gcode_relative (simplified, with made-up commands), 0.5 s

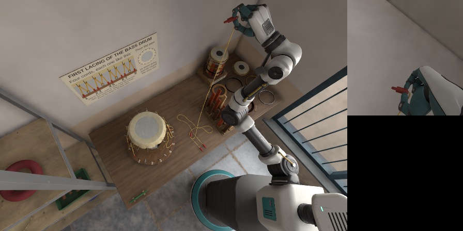R 370 -592 985, 69 -65 -32, 37 -6 93, 2, tips 17 34 106, 18 57 108, 6 45 64, -10 43 56, -22 42 51. Base. Camera 529 -37 1405, 1 -38 -92, -99 -10 3

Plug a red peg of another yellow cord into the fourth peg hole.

G91 G1 X-1.6 Y-10.3 Z-20.8 A-0.1 B3.2 C-1.5 S0.0
